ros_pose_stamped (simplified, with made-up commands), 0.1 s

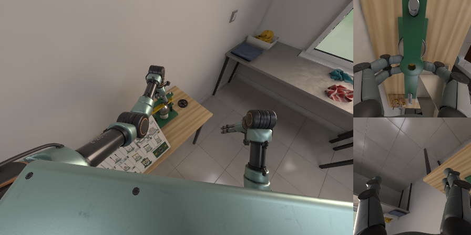R 437 -284 263, 27 -11 -96, 1 99 -11, 126, tips 0 -75 146, 12 74 147, -12 74 147. L 639 175 209, 1 1 -100, -66 -75 -1, 34, tips 0 27 130, 12 -24 131, -12 -24 131. Base. Camera 124 8 843, 53 6 -85, 12 -99 0
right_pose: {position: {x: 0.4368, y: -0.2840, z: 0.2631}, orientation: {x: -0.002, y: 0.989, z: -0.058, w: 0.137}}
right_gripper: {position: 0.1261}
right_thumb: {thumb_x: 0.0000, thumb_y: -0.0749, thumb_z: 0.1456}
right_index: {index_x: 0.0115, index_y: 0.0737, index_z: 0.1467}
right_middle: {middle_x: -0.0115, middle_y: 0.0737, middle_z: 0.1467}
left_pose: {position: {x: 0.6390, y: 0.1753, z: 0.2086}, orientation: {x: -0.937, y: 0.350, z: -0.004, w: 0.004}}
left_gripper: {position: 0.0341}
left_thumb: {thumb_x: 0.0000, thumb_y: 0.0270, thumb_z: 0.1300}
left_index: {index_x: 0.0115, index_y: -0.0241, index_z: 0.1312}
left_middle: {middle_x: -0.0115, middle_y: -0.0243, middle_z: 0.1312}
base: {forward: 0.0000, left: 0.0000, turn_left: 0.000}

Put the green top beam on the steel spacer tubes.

right_pose: {position: {x: 0.4362, y: -0.2841, z: 0.2633}, orientation: {x: -0.002, y: 0.989, z: -0.058, w: 0.138}}
right_index: {index_x: 0.0115, index_y: 0.0736, index_z: 0.1468}
right_middle: {middle_x: -0.0115, middle_y: 0.0736, middle_z: 0.1468}
left_pose: {position: {x: 0.6385, y: 0.1749, z: 0.2095}, orientation: {x: -0.937, y: 0.350, z: -0.005, w: 0.005}}
left_gripper: {position: 0.0332}
left_thumb: {thumb_x: 0.0000, thumb_y: 0.0285, thumb_z: 0.1300}
left_index: {index_x: 0.0115, index_y: -0.0251, index_z: 0.1318}
left_middle: {middle_x: -0.0115, middle_y: -0.0253, middle_z: 0.1317}
